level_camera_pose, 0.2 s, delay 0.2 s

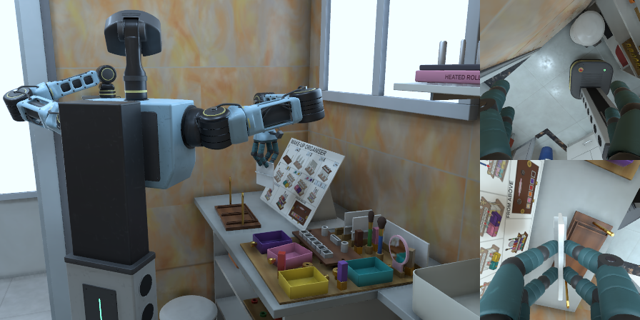R 89 340 1498, 0 100 -1, -82 0 -58, 0, tips 19 -7 131, 19 9 131, -19 9 131, -19 -8 131. L -496 239 1588, 0 100 0, 93 0 -36, 112, tips 19 66 131, 19 -66 131, -19 -66 131, -19 66 131. Base. Camera 568, 0 21 98, 100 1 0
R522585625500600499418500442000t500500500i500500500m500500500r500500500 L376560647500600500593500464112t500500500i500500500m500500500r500500500 B500500500

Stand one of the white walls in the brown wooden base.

R500593648500600499471500404000t500514493i500480489m500480490r500517491
